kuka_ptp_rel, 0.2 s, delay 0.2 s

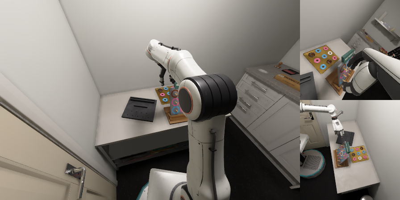R joints -22 24 77 -63 86 61, 705 127 375, 1 1 -100, 58 -81 0, 63, tips 21 24 176, 34 108 178, 9 108 178, -14 57 94, -31 56 84. Torso joints 578. Base. Head 8 45. Camera 23 168 848, 71 10 -70, 13 -99 0

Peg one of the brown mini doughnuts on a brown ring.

PTP_REL {A1 -0.03, A2 0.07, A3 -0.08, A4 -0.03, A5 0.05, A6 0.00}
GRIP(62.7)
SET_base({forward 16.7, left 11.3, turn_left 0.00})
